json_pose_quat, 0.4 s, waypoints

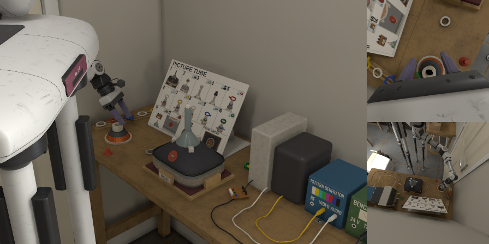R 881 -132 860, -11 -50 -86, -98 21 0, 62. Base. Camera -714 -422 1635, 90 3 -44, 4 -100 0
{"arm": {"position": [0.881, -0.132, 0.860], "rotation": [0.208, 0.606, -0.749, 0.168], "gripper": 0.062}, "base": [0.000, 0.000, 0.000]}

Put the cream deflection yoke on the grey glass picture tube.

{"arm": {"position": [0.898, -0.100, 0.856], "rotation": [0.197, 0.654, -0.707, 0.182]}}
